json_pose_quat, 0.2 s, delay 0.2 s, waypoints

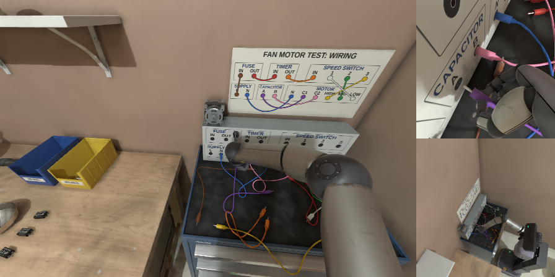R 652 -67 995, 58 38 -72, -3 -88 -48, 1, tips 15 30 90, 15 49 91, 6 38 52, -8 36 47. Base. Head 6 38. Camera 137 7 1530, 78 8 -61, 10 -100 0
{"arm": {"position": [0.652, -0.067, 0.995], "rotation": [0.232, -0.924, 0.089, -0.290], "gripper": 0.001, "thumb": [0.015, 0.030, 0.090], "index": [0.015, 0.049, 0.091], "middle": [0.006, 0.038, 0.052], "ring": [-0.008, 0.036, 0.047]}, "base": [0.000, 0.000, 0.000], "head": [0.099, 0.661]}

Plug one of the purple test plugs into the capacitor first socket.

{"arm": {"thumb": [0.017, 0.042, 0.083], "index": [0.018, 0.037, 0.084], "ring": [-0.008, 0.035, 0.048]}, "head": [0.098, 0.661]}
